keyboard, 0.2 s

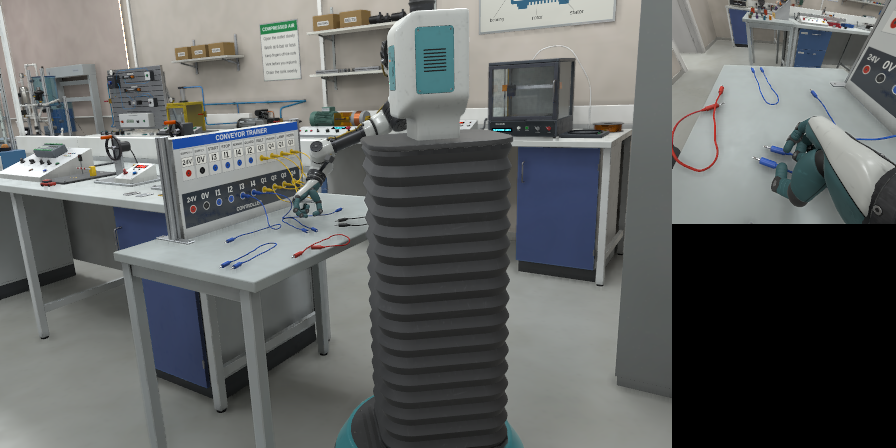R -109 437 1817, 22 87 -44, -89 0 -45, 8, tips 18 31 106, 18 63 108, 6 43 74, -10 40 66, -21 39 60. Base. Camera 1256, -1 25 97, 100 6 0

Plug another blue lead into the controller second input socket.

> d9 f7 s17 x1
